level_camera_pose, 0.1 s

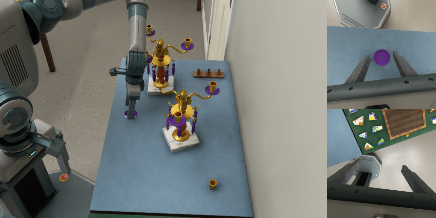R -258 641 384, 0 100 0, -50 0 -87, 128. L -146 1034 1022, -17 98 -3, -16 0 99, 72. Base. Camera 1821, 0 71 71, 100 0 0
R435660346500600500450500413128 L463759506483598497484500599072 B500500500

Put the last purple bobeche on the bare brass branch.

R436660346 L463764505483598497484500599072
